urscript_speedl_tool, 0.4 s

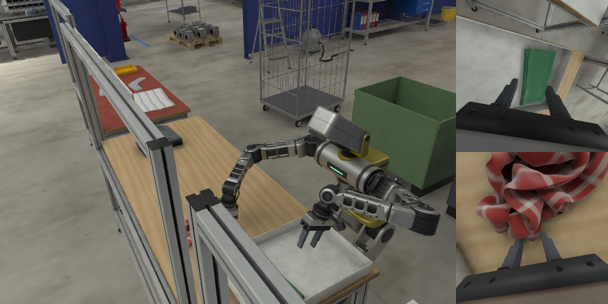R -75 1154 1267, -13 99 -6, -46 0 89, 37. L 229 966 945, -37 91 -20, -81 -42 -42, 56. Base. Camera 1977, -3 51 86, 100 6 0

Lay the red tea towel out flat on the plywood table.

speedl(in_tool([-0.004, -0.002, 0.022, 0.00, 0.00, -0.02]), a=5) # right
rq_move(169) # right
speedl(in_tool([0.000, 0.000, 0.000, 0.00, 0.00, 0.00]), a=5) # left
rq_move(124) # left
set_base([0.000, 0.000, 0.000])
